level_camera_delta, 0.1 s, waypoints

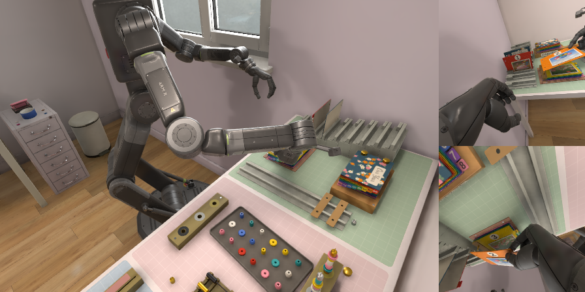R 220 543 699, 26 26 93, -33 93 -17, 0, tips 15 40 124, 17 52 125, 7 45 63, -10 42 56, -22 42 51. L 170 528 1061, 5 93 -37, -94 18 30, 31, tips 15 -24 124, 21 -70 125, 4 -69 125, -12 -70 122, -28 -72 109. Base. Camera 644, -4 60 80, 100 7 0

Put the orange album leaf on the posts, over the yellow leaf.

R502512503500500499501t502510497i502490496m500500500r500500500l501499500 L500500500500499501499i500500500m500500500l500500500 B501500500
